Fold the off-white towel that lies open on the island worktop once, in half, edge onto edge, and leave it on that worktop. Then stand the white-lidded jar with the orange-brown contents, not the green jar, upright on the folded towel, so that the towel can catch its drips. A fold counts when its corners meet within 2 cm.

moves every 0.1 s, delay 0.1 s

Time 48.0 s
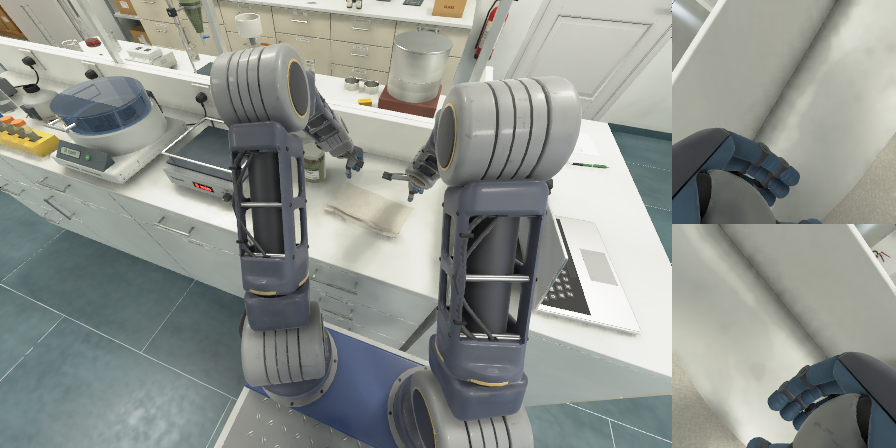C553 R557644387499600498539503592026t513521604i518559605m503561605r489561602e540538306 L514643411498600498444497417029t512482604i517440606m503440606r490439602e477541333

R500507499 L500511500
L500503499
hold
hold
R500505499 L500505499
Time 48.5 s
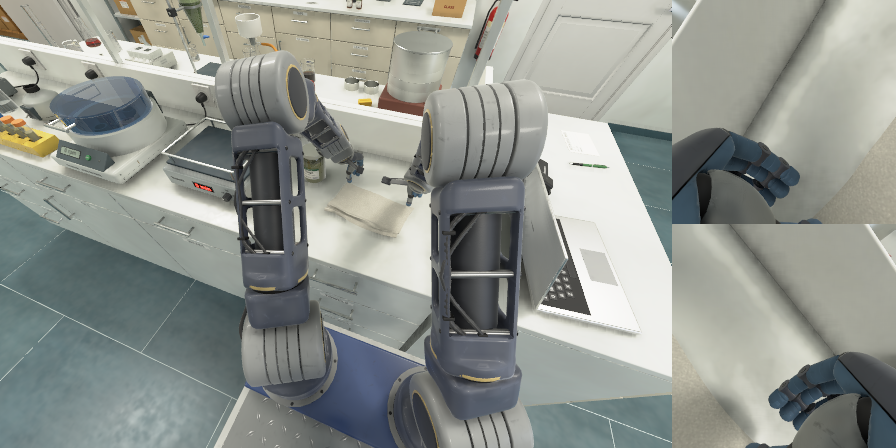C553 R557647387499600498539502592030t513518605i518560605m503561605r489561602e536540309 L514647411498600498444497417029t512482604i517440606m503440606r490439602e476544337

R500511499 L500511499
R500514499 L500514499
R500513498 L499512499
R500511499 L499510499
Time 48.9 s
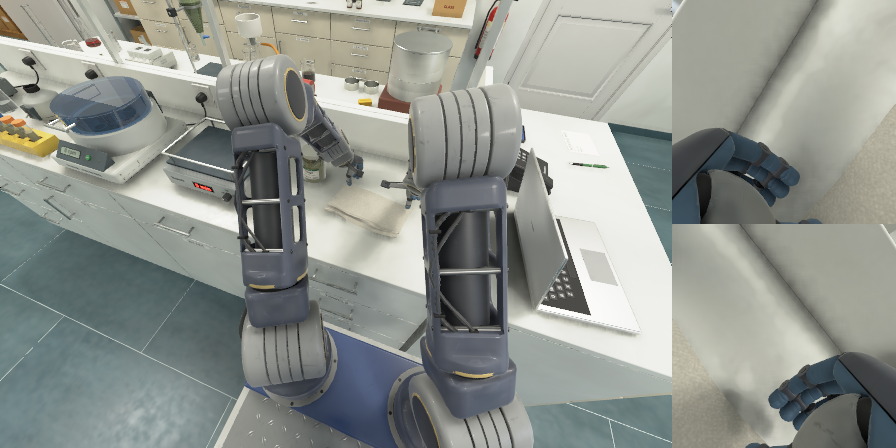C553 R557651387499600498539503592030t513518605i518560605m503561605r489561602e533543311 L515651411498600498444497417029t512482604i517440606m503440606r490439602e475547339

R500508499 L500509499
R500505499 L501506499
R499503499 L500503499
R500502499 Li501498500m500499500
